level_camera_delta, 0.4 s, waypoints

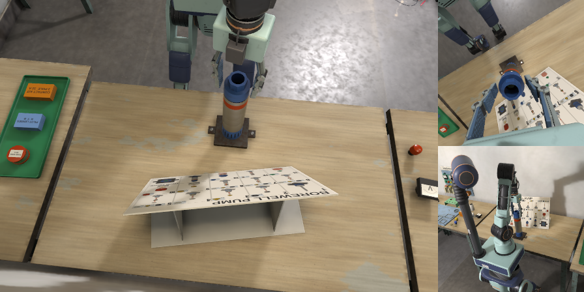R 47 537 387, 0 100 1, 94 1 -33, 73. Base. Camera 784, 1 92 40, 100 -1 0

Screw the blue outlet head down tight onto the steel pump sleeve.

R501500499500503500481 B500499500
